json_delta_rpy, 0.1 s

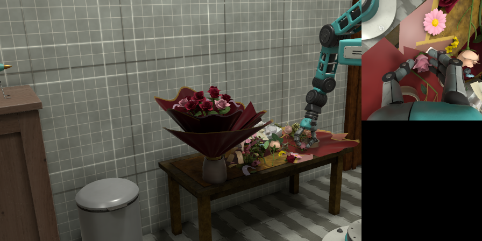R 419 25 42, -7 41 -91, 58 76 29, 29, tips 0 -22 121, 19 19 123, 0 22 123, -19 21 122. Camera -714 1235 604, 86 -43 -25, -46 -89 -6

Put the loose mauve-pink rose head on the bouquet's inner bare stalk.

{"arm": {"position": {"x": 0.0, "y": 0.0, "z": 4.9}, "grip": 0.13}}
